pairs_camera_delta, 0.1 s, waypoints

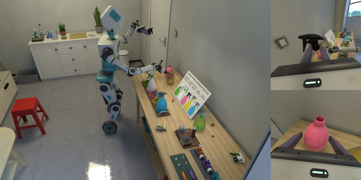R 412 -209 2354, 76 25 60, 42 52 -75, 121. L 162 -679 2342, 72 53 -45, -69 42 -59, 31. Base. Camera 1239, -2 -82 -57

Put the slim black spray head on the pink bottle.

R: position x=+7 y=+2 z=+4 rotation rx=+0.0 ry=+0.2 rz=-0.1 | L: position x=-1 y=+1 z=+0 rotation rx=+0.4 ry=-0.1 rz=+0.0 grip=-6 | base forward=+0 left=+0 turn_left=+0.0
